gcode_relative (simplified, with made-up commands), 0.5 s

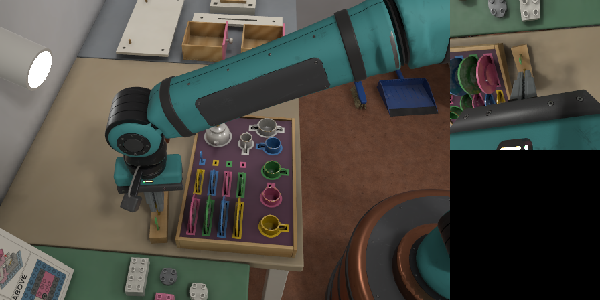R 745 92 55, 0 0 -100, 98 19 0, 2. Camera 560 504 731, 8 -64 -77, -99 -12 0

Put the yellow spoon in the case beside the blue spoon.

G91 G1 X-17.2 Y-22.4 Z45.9 A2.8 B-2.5 C-1.1 S0.4
